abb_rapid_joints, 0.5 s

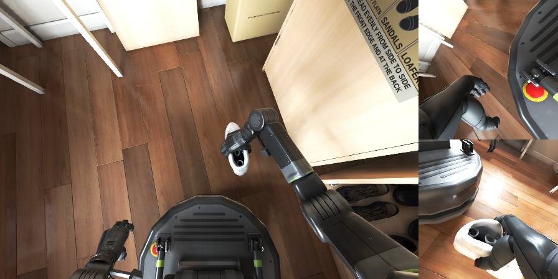R joints 43 12 -29 73 45 -86 -76, 431 -121 125, -21 -24 -95, -21 96 -20, 75, tips 18 4 125, 20 94 125, 4 94 125, -13 93 122, -27 89 109. L joints -40 12 4 122 -1 -34 8, 112 288 169, -33 12 -94, -94 1 33, 63, tips 15 -8 124, 21 -86 125, 4 -86 125, -13 -86 122, -27 -88 110. Torso joints 6. Base. Head 0 46. Camera 313 0 869, 23 0 -97, 0 -100 0
T_ROB_R: MoveAbsJ [42.6,12.3,-29.1,73.1,44.9,-86.4,-76.4], vmax, fine, tool0;
T_ROB_R: g_MoveTo 75.0;
T_ROB_R: Set_thumb [17.6,3.7,124.7];
T_ROB_R: Set_index [20.4,93.7,125.1];
T_ROB_R: Set_middle [3.8,93.6,125.4];
T_ROB_R: Set_ring [-12.9,93.0,121.8];
T_ROB_R: Set_little [-27.4,88.7,109.4];
T_ROB_L: MoveAbsJ [-40.5,11.9,3.9,121.9,-1.3,-34.1,8.3], vmax, fine, tool0;
T_ROB_L: g_MoveTo 63.0;
T_ROB_L: Set_thumb [15.1,-8.0,124.3];
T_ROB_L: Set_index [21.0,-86.0,125.2];
T_ROB_L: Set_middle [3.8,-86.1,125.1];
T_ROB_L: Set_ring [-12.6,-86.5,121.8];
T_ROB_L: Set_little [-27.2,-88.1,109.5];
Set_torso [6.5];
Set_base [0.0,0.0,0.0];
Set_head [-0.1,46.1];

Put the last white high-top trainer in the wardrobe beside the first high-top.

T_ROB_R: MoveAbsJ [42.8,12.3,-28.9,72.9,45.0,-86.3,-76.2], vmax, fine, tool0;
T_ROB_R: g_MoveTo 60.5;
T_ROB_R: Set_thumb [18.3,46.6,117.2];
T_ROB_R: Set_index [20.5,70.3,125.2];
T_ROB_R: Set_middle [3.9,77.7,124.3];
T_ROB_R: Set_ring [-12.6,89.0,121.9];
T_ROB_R: Set_little [-27.4,88.1,109.7];
T_ROB_L: MoveAbsJ [-40.3,12.0,3.9,121.9,-1.3,-34.3,8.3], vmax, fine, tool0;
T_ROB_L: g_MoveTo 63.4;
T_ROB_L: Set_thumb [15.3,-7.8,124.3];
T_ROB_L: Set_index [20.9,-86.0,125.1];
T_ROB_L: Set_middle [3.8,-85.5,125.1];
T_ROB_L: Set_little [-27.8,-90.5,108.7];
Set_base [-81.6,55.5,-6.2];
